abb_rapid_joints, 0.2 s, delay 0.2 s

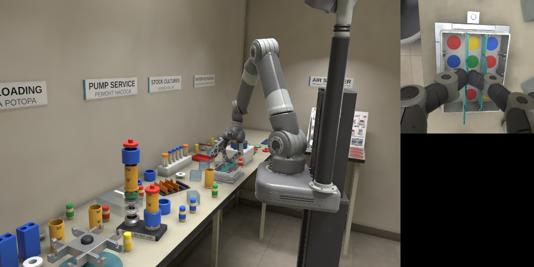R joints 43 21 -19 120 9 55 -79, 321 -352 108, 13 14 -98, 96 -25 9, 0, tips 0 -11 175, 30 97 176, 0 8 177, -30 97 176. Torso joints 696. Base. Camera 139 1222 595, 21 -95 -22, -97 -22 3
MoveAbsJ [43.1,20.6,-19.2,119.9,9.2,54.8,-79.2], vmax, fine, tool0;
g_MoveTo 0.0;
Set_thumb [0.0,-10.8,174.5];
Set_index [30.3,97.4,175.5];
Set_middle [0.0,8.4,176.7];
Set_ring [-30.3,97.4,175.5];
Set_torso [695.8];
Set_base [0.0,0.0,0.0];

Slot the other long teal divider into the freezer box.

MoveAbsJ [43.0,21.2,-19.2,120.0,9.4,53.9,-78.9], vmax, fine, tool0;
g_MoveTo 0.2;
Set_thumb [0.0,3.0,168.2];
Set_index [30.3,97.1,175.7];
Set_middle [0.0,-13.8,165.4];
Set_ring [-30.3,97.1,175.7];
